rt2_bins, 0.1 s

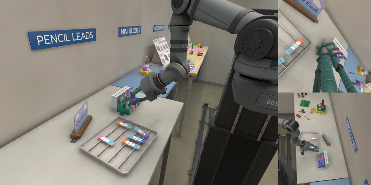R 19 -522 917, -3 -74 -67, 4 -67 74, 30. Base. Camera 639 -190 1293, -83 -36 -43, -43 90 5

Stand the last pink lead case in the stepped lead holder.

0 136 126 128 143 128 125 195 128 128 128
